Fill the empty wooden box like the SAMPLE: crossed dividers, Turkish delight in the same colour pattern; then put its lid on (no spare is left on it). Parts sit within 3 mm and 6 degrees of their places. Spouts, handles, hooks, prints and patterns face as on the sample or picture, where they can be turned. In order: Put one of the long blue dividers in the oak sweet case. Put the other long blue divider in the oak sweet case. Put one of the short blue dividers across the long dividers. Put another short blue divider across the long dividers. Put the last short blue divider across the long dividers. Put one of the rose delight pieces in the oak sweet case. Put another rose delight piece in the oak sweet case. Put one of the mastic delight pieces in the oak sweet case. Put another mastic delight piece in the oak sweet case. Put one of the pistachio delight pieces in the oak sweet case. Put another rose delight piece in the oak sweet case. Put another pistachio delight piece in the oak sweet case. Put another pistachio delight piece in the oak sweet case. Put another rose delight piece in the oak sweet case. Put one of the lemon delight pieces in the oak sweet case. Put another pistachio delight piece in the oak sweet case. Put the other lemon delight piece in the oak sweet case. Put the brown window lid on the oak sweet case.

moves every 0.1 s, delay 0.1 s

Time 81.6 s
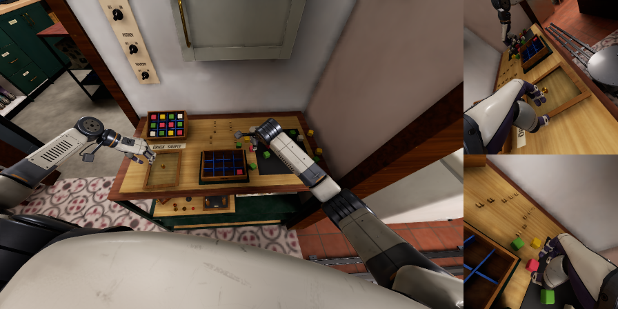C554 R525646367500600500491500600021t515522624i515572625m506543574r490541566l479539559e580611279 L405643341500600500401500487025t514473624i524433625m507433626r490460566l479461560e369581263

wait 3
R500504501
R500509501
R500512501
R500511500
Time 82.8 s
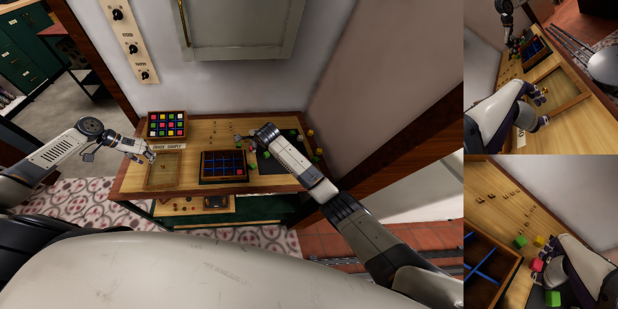C554 R525650367500600500491500600021t515522624i515572625m506543574r490541566l479539559e579612279 L405643341500600500401500487025t514473624i524433625m507433626r490460566l479461560e369581263

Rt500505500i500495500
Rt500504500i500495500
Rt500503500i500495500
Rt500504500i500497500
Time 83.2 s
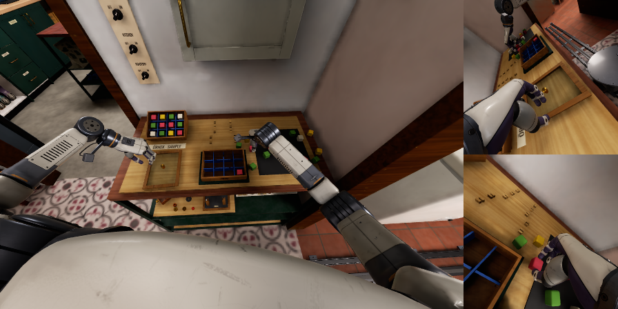C554 R525650367500600500491500600013t515528624i515567626m506543574r490541566l479539559e579612279 L405643341500600500401500487025t514473624i524433625m507433626r490460566l479461560e369581263

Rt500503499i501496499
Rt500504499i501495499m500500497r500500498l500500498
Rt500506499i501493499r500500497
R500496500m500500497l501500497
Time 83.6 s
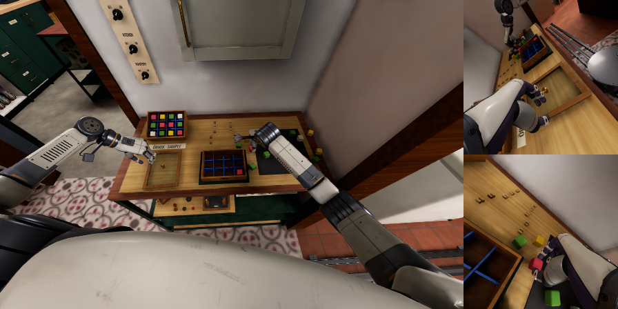C554 R525650367500600500491500600011t515528624i515565626m506544572r490541564l478539558e579612279 L405643341500600500401500487025t514473624i524433625m507433626r490460566l479461560e369581263

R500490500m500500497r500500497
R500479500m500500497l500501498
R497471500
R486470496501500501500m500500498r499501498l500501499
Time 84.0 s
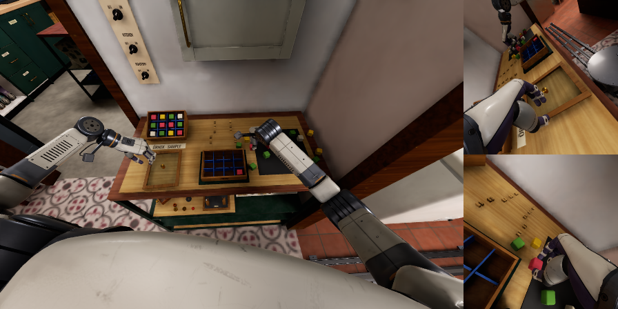C554 R525643367500600500491500600011t515528625i515565626m507544568r490541561l479540555e579610280 L405643341500600500401500487025t514473624i524433625m507433626r490460566l479461560e369581263

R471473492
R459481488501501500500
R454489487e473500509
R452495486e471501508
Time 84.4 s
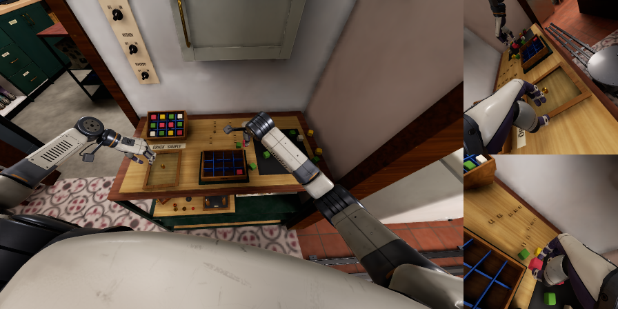C554 R513635364500600501492499600011t515528625i515565626m507544567r490541560l478541555e575609282 L405643341500600500401500487025t514473624i524433625m507433626r490460566l479461560e369581263

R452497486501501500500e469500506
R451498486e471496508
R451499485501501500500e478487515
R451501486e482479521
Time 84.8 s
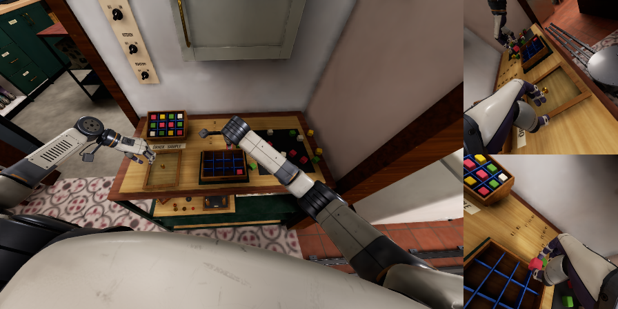C554 R492634358500600503493497600011t515528625i515565626m507544567r490541560l478541555e561607287 L405643341500600500401500487025t514473624i524433625m507433626r490460566l479461560e369581263

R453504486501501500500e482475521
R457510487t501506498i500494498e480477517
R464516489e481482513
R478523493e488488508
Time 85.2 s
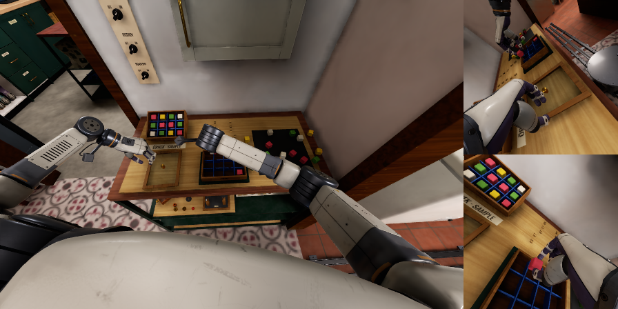C554 R477637353500600504494496600011t515528624i515565626m507544567r490541560l478541555e556601293 L405643341500600500401500487025t514473624i524433625m507433626r490460566l479461560e369581263

R491527497e497493505
R499523500500501501500e501496503
R501515501t501504499i501496499e502497502
R501506501t500501500i500499500e501498501
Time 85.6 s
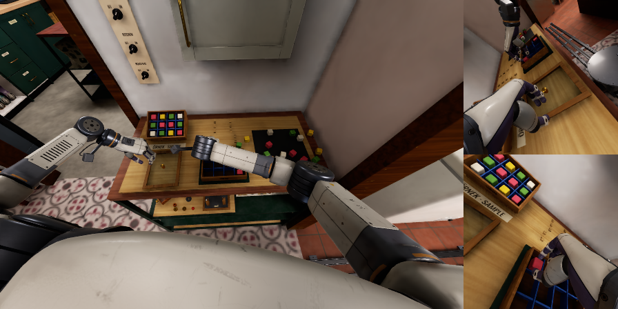C554 R472646352500600504495496600011t515528624i515565626m507544567r490541560l478541555e552597295 L405643341500600500401500487025t514473624i524433625m507433626r490460566l479461560e368581263

R500503499t500499500i500501500e501499501
Rt500497500i500503500
R500500500t500497500i500503500
L500500500
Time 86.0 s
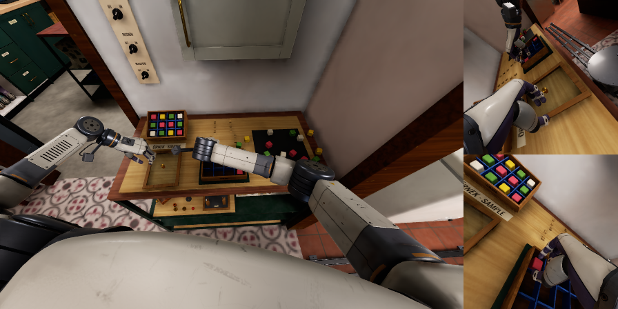C554 R473647352499600504495496600015t515525624i515567626m507544567r490541560l478541555e553596296 L405643341500600500401500487025t514473624i524433625m507433626r490460566l479461560e369581263

hold
Ri500503500
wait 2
Ri499502500
hold
Ri499502500
hold
R500499500502500500500
R499496500506500500500
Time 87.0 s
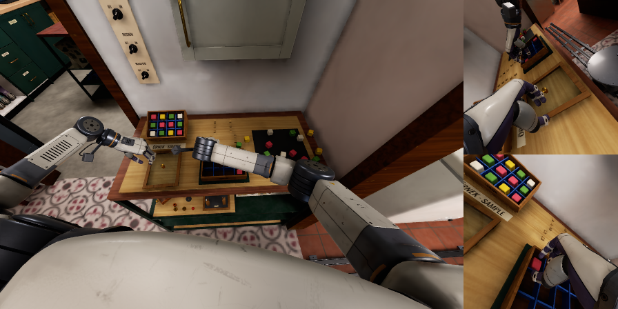C554 R473647352499600504495496600017t515524624i515569625m507544567r490541560l478541555e553596296 L405643341500600500401500487025t514473624i524433625m507433626r490460566l479461560e369581263

R498495499508500500500
R497496499508501500500
R496497501508501500500m500500502r500500502l500500501
R497498504509500501500i501499500m500501503l500499503
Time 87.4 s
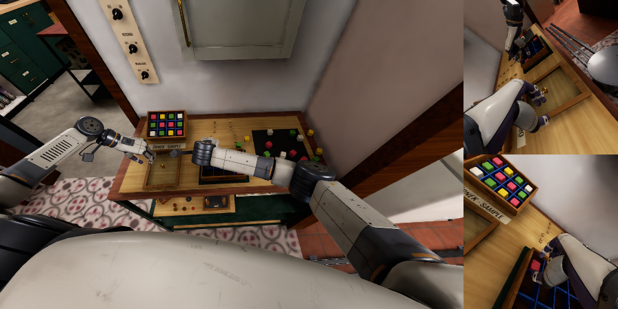C554 R472645352499599514495486599018t515524624i514571625m507544567r490541560l478541555e553597295 L405643341500600500401500487025t514473624i524433625m507433626r490460566l479461560e369581263

R499500506508500501500m500501504l501498503
R500501506505500500500r500500502l501499503
R500500506i500499500m500500502r500500502
R499500505m500500502r500500502l500500502
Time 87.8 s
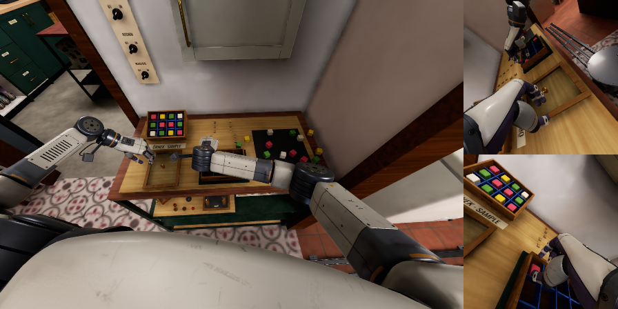C554 R471645355499597523496477597018t515524624i515570625m507544571r490541563l479539558e553598295 L405643341500600500401500487025t514473624i524433625m507433626r490460566l479461560e368581263

R500500504r500500502l500500501
hold
R500499499m500499501r500499501
R500497496
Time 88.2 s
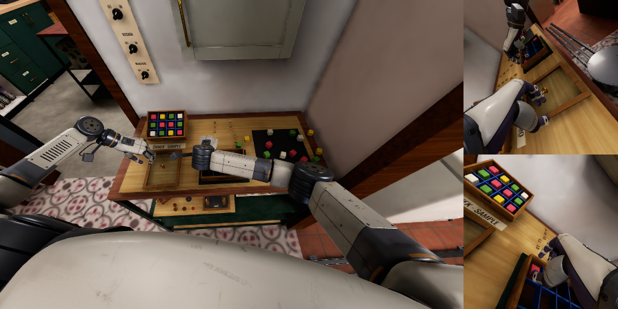C554 R471645356499597523495477597018t515524624i515570625m507544573r490541565l478539559e553597295 L405643341500600500401500487025t514473624i524433625m507433626r490460566l479461560e369581263

R500494494498500500500
R501491494495500500500m499500501
R501492495494500500500r500500501
R500496497
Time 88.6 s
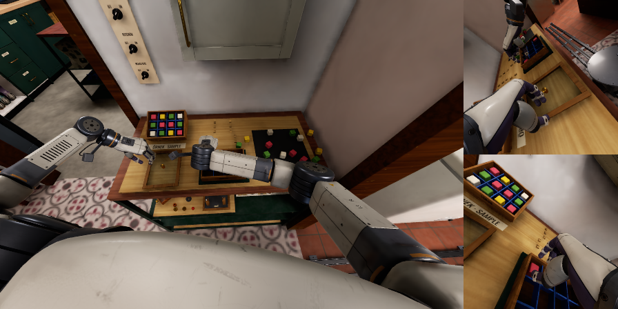C554 R471642354499598519496481598017t515524624i515569625m506543574r490540565l478539559e553597295 L405643341500600500401500487025t514473624i524433625m507433626r490460566l479461560e369581263

hold
hold
hold
R507497500
R516494501e516496503
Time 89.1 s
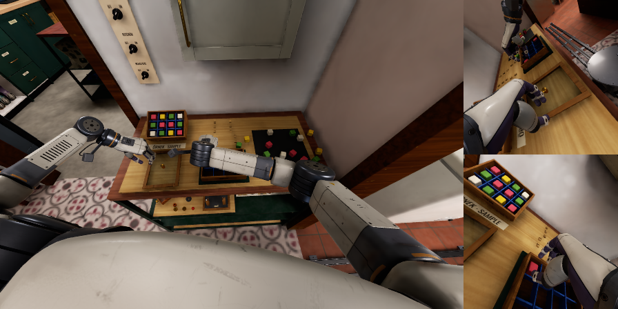C554 R471641353499599517495483598017t515524624i515570625m506543574r490540566l479539559e554597296 L405643341500600500401500487025t514473624i524433625m507433626r490460566l479461560e369581263

R532493502499502500500e530495502
R547493502498503500500t500498500i500502500
R559495503497505500500
R565497503496506500500e552498491
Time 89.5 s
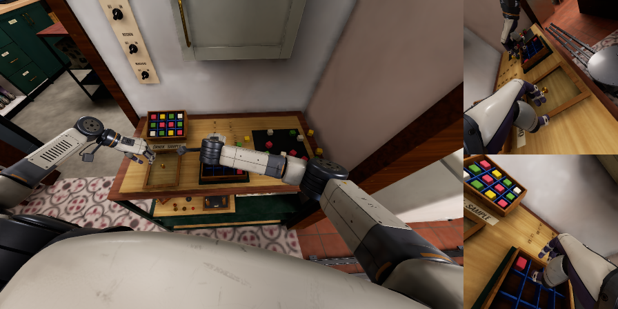C554 R485639354499599516498484599019t515523624i515570625m506543574r490540566l479539559e569596295 L405643341500600500401500487025t514473624i524433625m507433626r490460566l479461560e369581263

R566498504496507501500e551496489
R567499504496507501500e550494487
R565500503496507500500e547494484
R566501503496507500500e545492482
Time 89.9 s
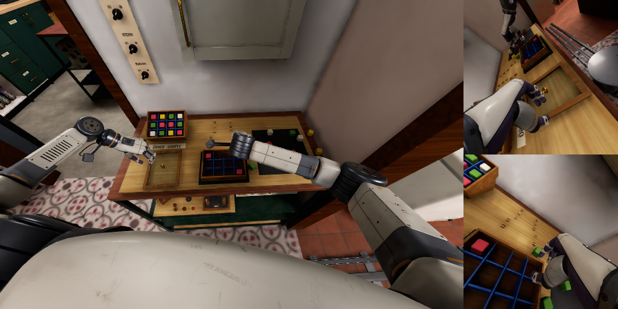C554 R511638355500599511507490599020t515522624i515571625m506543574r490540566l479539559e588594290 L405643341500600500401500487025t514473624i524433625m507433626r490460566l479461560e369581263

R566502504496507500500e543491480
R566504504496507500500e540491478
R565505503496507500500e537491477
R564507503496507500500e534491477
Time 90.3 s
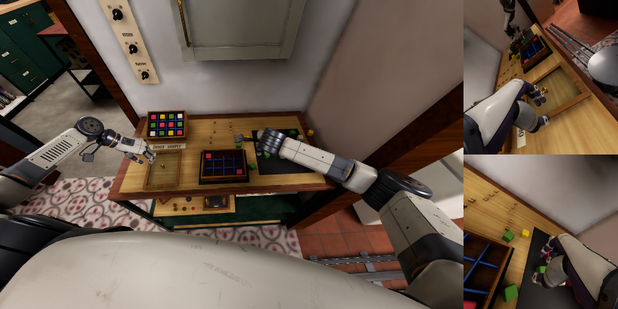C554 R534639356500600506516494599020t515522624i515571625m506543574r490540566l479539559e601591284 L405643341500600500401500487025t514473624i524433625m507433626r490460566l479461560e369581263

R558508503496507500500e528492480
R548510503497506500500
R532511502
R519510501499502500500
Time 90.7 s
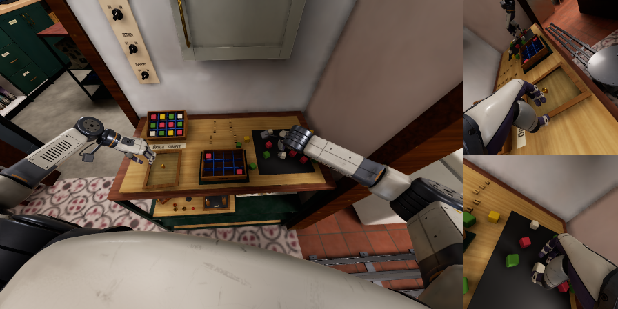C554 R558643357500600501525499597020t515522624i515571625m506543574r490540566l479539559e613588275 L405643341500600500401500487025t514473624i524433625m507433626r490460566l479461560e368581263

hold
R502502500
hold
hold
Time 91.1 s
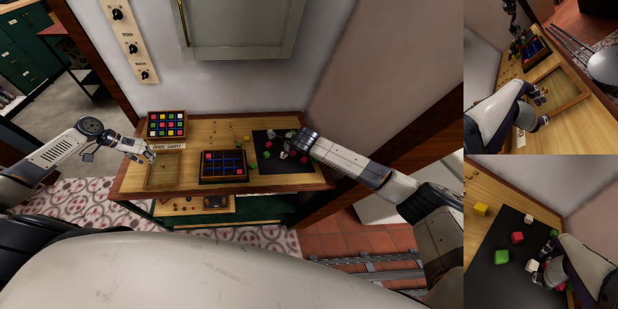C554 R562645357500600500526500596020t515522624i515571625m506543574r490540566l479539559e614588274 L405643341500600500401500487025t514473624i524433625m507433626r490460566l479461560e369581263

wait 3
R500504500
R500508500
R500511500
R500510500
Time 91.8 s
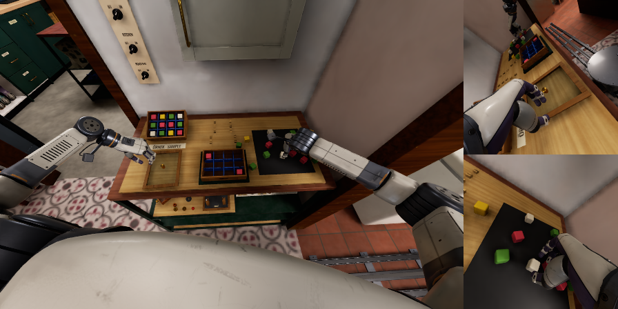C554 R561647357500600500526500597020t515522624i515571625m506543574r490540566l479539559e613590274 L405643341500600500401500487025t514473624i524433625m507433626r490460566l479461560e369581263

R500506500
hold
hold
Rt500505500i499495500
hold
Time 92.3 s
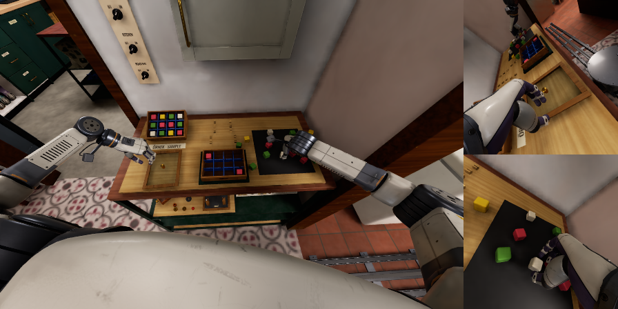C554 R562649357500600500526500596020t515522624i515571625m506543574r490540566l479539559e613590274 L405643341500600500401500487025t514473624i524433625m507433626r490460566l479461560e369581263

Rt500505500i500495500
Rt500504500i500494500
Rt500504500i501494500
Rt500501499i500497499
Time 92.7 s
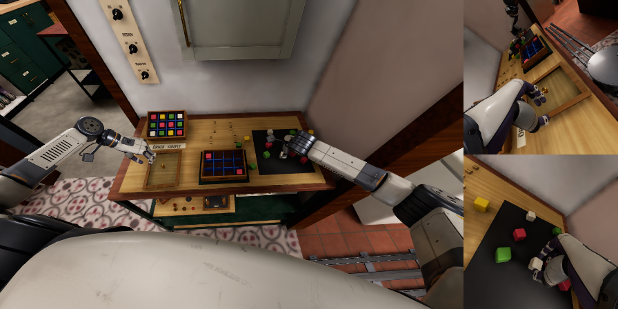C554 R561649357500600500526500596012t515527625i515566626m506543574r490540566l479539559e613590274 L405643341500600500401500487025t514473624i524433625m507433626r490460566l479461560e369581263

Rt501505499i501495498m500500498r500500498l500500499
Rm500500497r500500497l501500497
R500498500t500507499i500495499
R500493500m500500497r500500497l501500497
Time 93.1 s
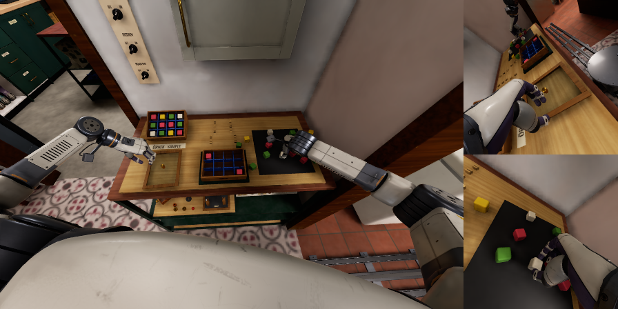C554 R561649357500600500526500596012t515527624i516565625m506544572r490540564l479539558e613590274 L405643341500600500401500487025t514473624i524433625m507433626r490460566l479461560e369581263

R500484500500499500500
R500475500500498500500t501505499i501494499m500500497r500501498l500501498
R490472497499497500500e503487506
R471475492499496500500e495492512
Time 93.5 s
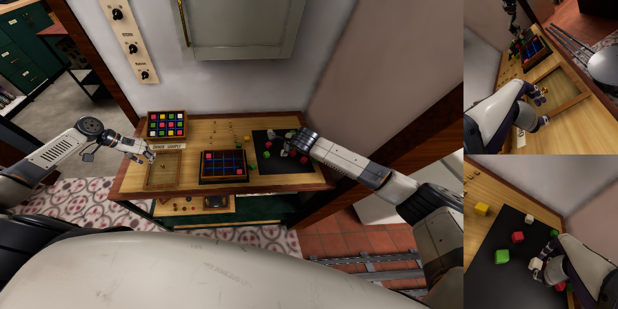C554 R561642357500600500525500597011t515528624i515565626m506544569r490540561l479540555e615587274 L405643341500600500401500487025t514473624i524433625m507433626r490460566l479461560e369581263

R454482488499495500500t500505499m500500499r500501499e485499517
R444489485499495500500e477505520
R441492484499495500500e472507521
R440495484499494500500e469508521
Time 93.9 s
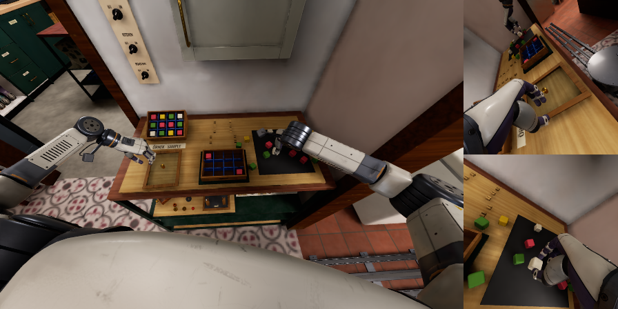C554 R543635352500600499518501598011t515528625i515565626m506544568r490541560l479540555e607588282 L405643341500600500401500487025t514473624i524433625m507433626r490460566l479461560e369581263

R441497484499494500500e466509521
R440498483499494500500e463508521
R441498483499495501500e461508519
R441499484499495501500e458508517
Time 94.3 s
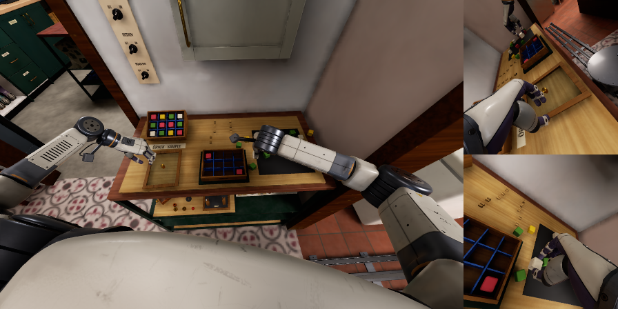C554 R523634347500600498512502599011t515528625i515565626m506544568r490542560l479540554e596590288 L405643341500600500401500487025t514473624i524433625m507433626r490460566l479461560e368581263

R441501484499495500500e456507516
R441501484500495500500e454506514
R440502483500494500500e452505512
R441503484499494500500e452504509
